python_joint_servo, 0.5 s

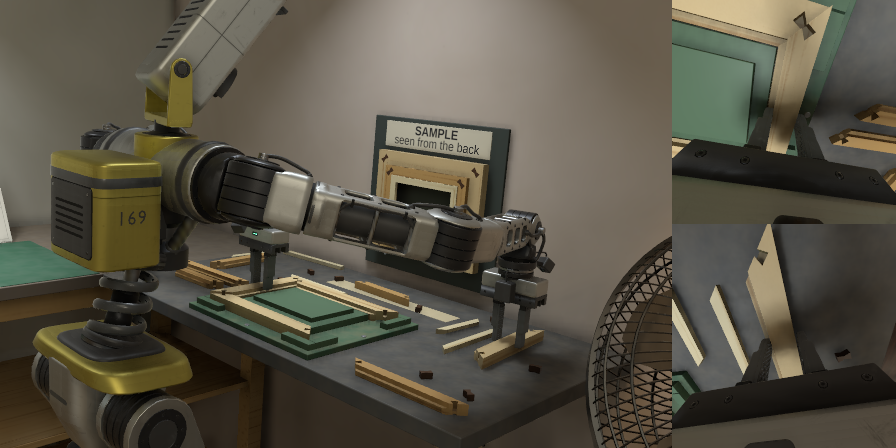R joints 75 42 -76 58 78 -88 9, 561 -354 889, 0 0 -100, 9 -100 0, 36. L joints 90 42 -102 119 -95 80 -103, 366 137 905, 0 0 -100, 0 100 0, 31. Torso joints 415. Base. Camera -638 -1091 1339, 69 70 -19, 72 -69 7
right.servo_j([1.311, 0.732, -1.322, 1.007, 1.368, -1.530, 0.160])
right.gripper.move(0.036)
left.servo_j([1.576, 0.740, -1.774, 2.076, -1.664, 1.394, -1.797])
left.gripper.move(0.031)
torso.move(0.415)
base.move(0.000, 0.000, 0.000)

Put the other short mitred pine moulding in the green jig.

right.servo_j([1.310, 0.731, -1.322, 1.004, 1.367, -1.528, 0.158])
right.gripper.move(0.000)
left.servo_j([1.565, 0.740, -1.779, 2.073, -1.676, 1.385, -1.796])
left.gripper.move(0.000)
